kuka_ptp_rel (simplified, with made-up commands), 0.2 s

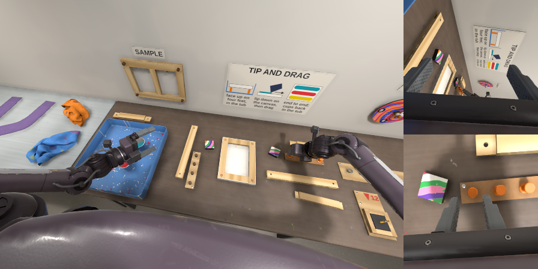R joints 34 50 -48 74 -49 -29 -96, 573 -359 72, 37 0 -93, 1 -100 0, 34. L joints 52 85 -117 109 41 15 154, 445 287 202, 79 -55 -26, 21 -15 97, 110. Torso joints 905. Base. Camera 127 14 765, 56 11 -82, 19 -98 0

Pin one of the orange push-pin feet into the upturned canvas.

R: PTP_REL {A1 0.10, A2 -0.14, A3 -0.02, A4 -0.21, A5 -0.03, A6 -0.01, A7 -0.08}
L: PTP_REL {A1 0.04, A2 -0.08, A3 0.03, A4 -0.11, A5 -0.06, A6 -0.02, A7 0.09}
